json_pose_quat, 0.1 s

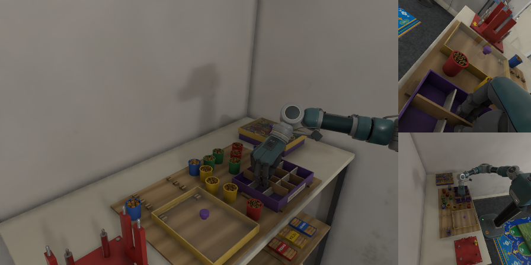R 507 -211 897, 0 6 -100, 7 100 6, 0, tips 14 39 124, 24 53 126, 6 55 125, -10 42 58, -22 41 52. Base. Camera 138 457 1412, 64 -64 -43, -70 -71 2
{"arm": {"position": [0.507, -0.211, 0.897], "rotation": [0.000, 0.037, 0.999, 0.031], "gripper": 0.000, "thumb": [0.014, 0.039, 0.124], "index": [0.024, 0.053, 0.126], "middle": [0.006, 0.055, 0.125], "ring": [-0.010, 0.042, 0.058], "little": [-0.022, 0.041, 0.052]}, "base": [0.000, 0.000, 0.000]}

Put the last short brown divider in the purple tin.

{"arm": {"position": [0.507, -0.210, 0.884], "thumb": [0.015, 0.045, 0.123], "index": [0.023, 0.049, 0.124], "middle": [0.006, 0.052, 0.123], "ring": [-0.011, 0.042, 0.057], "little": [-0.021, 0.041, 0.052]}}
